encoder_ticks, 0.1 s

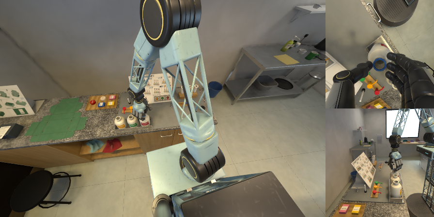R joints -15 30 12 126 -14 25 -94, 524 218 176, 0 0 -100, -67 74 0, 37, tips 0 -31 176, 30 27 178, 0 29 178, -30 28 178. Torso joints 659. Base. Camera 11 185 940, 56 -15 -81, -26 -97 0
1883,2387,2189,3483,1883,2338,979,37,0,-31,176,30,27,178,0,29,178,-30,28,178,659,0,0,2048

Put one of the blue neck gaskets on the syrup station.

1891,2371,2192,3484,1895,2352,985,49,0,-38,176,30,35,178,0,35,178,-30,35,178,659,0,0,2048
